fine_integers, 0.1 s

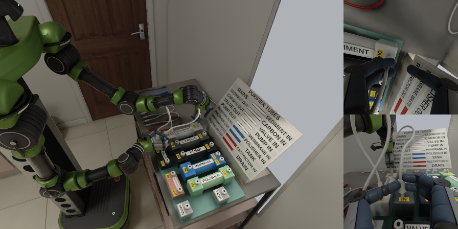R 554 -64 1002, 95 32 2, 32 -95 4, 3, tips 0 -8 124, 12 11 130, -12 13 131. L 766 76 964, 13 4 -99, 88 46 13, 21, tips 0 20 130, 12 -19 131, -12 -17 130. Base. Camera 508 -685 1757, 8 71 -70, 100 -10 1
55414,-6411,100243,-20286,-3773,-20897,305,0,-841,12384,1152,1051,12958,-1151,1299,13144,76555,7575,96365,15815,26085,1519,2132,0,2030,12970,1152,-1890,13124,-1151,-1735,12984,0,0,0

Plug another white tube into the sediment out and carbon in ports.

55631,-6432,100123,-20314,-3774,-20864,0,0,881,11098,1151,-733,11767,-1151,-734,11755,76348,7562,93870,15845,26180,1761,3399,0,2099,12986,1152,-2748,13713,-1151,-3333,13885,-9,-7,-1
